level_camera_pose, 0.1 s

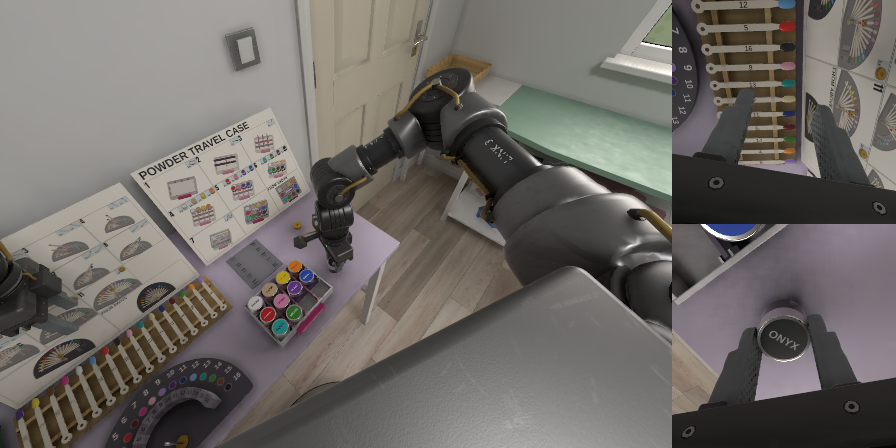R -5 638 371, 0 100 0, -50 0 87, 37. L -506 493 169, 0 100 0, -54 0 84, 46. Base. Camera 674, 0 78 62, 100 0 0
R499659343500600500450500587037 L374623292500600500446500584046 B500500500

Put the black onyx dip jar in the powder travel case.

R499653342500600500451500587028
